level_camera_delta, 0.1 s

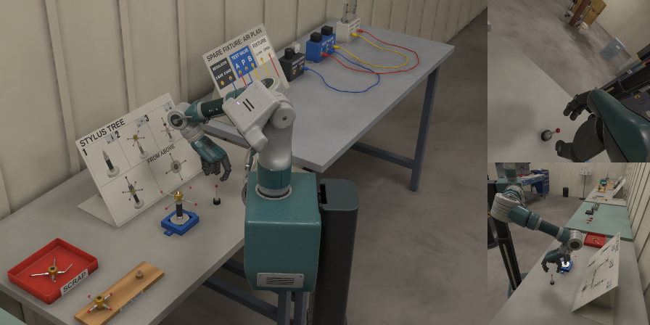R -83 1201 1805, 2 100 0, 89 -2 -45, 43, tips 15 18 124, 24 75 125, 6 76 125, -10 40 66, -21 39 60. Base. Camera 1314, 0 54 84, 100 -1 0

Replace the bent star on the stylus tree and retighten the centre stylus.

R501513499500500500499t500501500i500500500m500500500l500500500 B500500500
